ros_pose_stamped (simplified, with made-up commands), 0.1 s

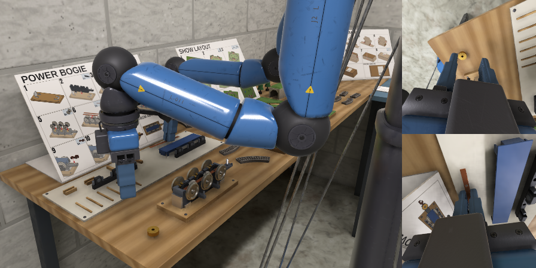R 521 -173 21, 6 18 -98, -96 26 -1, 7. L 381 284 118, 0 0 -100, 64 -77 0, 40. Base. Camera 33 772 460, 34 -86 -37, -93 -37 0
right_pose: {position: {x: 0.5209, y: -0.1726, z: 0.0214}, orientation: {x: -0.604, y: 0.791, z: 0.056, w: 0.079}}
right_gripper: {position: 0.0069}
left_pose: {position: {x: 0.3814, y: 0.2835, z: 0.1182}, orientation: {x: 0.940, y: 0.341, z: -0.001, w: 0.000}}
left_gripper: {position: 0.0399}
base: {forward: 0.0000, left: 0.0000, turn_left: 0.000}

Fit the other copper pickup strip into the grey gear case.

right_pose: {position: {x: 0.5217, y: -0.1697, z: 0.0304}, orientation: {x: -0.604, y: 0.791, z: 0.057, w: 0.077}}
right_gripper: {position: 0.0000}
left_pose: {position: {x: 0.3816, y: 0.2837, z: 0.1180}, orientation: {x: 0.940, y: 0.341, z: -0.001, w: 0.000}}
base: {forward: 0.0000, left: 0.0001, turn_left: 0.000}
